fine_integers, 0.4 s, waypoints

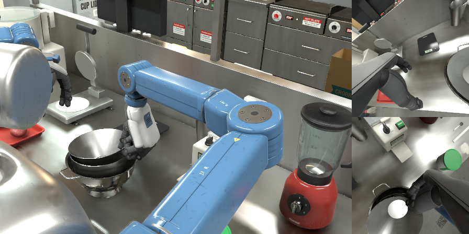R 617 297 183, -16 62 -77, 20 -74 -64, 0, tips 19 56 176, 32 73 178, 7 74 177, -14 61 79, -31 59 72. L 570 614 234, -16 -6 -99, -91 -38 17, 115, tips 21 2 177, 34 -135 178, 9 -134 178, -14 -57 93, -30 -55 85. Camera -124 -545 906, 67 57 -48, 66 -75 2
61665,29697,18270,-24275,-3247,1077,0,1896,5598,17588,3152,7347,17798,689,7421,17663,-1403,6144,7924,-3129,5947,7169,57043,61360,23396,24939,-16640,-1497,11496,2078,162,17681,3359,-13488,17833,902,-13440,17802,-1381,-5667,9335,-3013,-5509,8486

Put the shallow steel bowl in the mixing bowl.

61625,29660,18354,-24211,-3226,1069,0,2496,8298,16488,2951,6045,17198,789,6320,17162,-1420,6176,7893,-3075,5946,7168,57434,61633,23202,25138,-16774,-1235,11517,2086,151,17684,3356,-13577,17826,898,-13541,17799,-1390,-5647,9285,-2975,-5509,8485
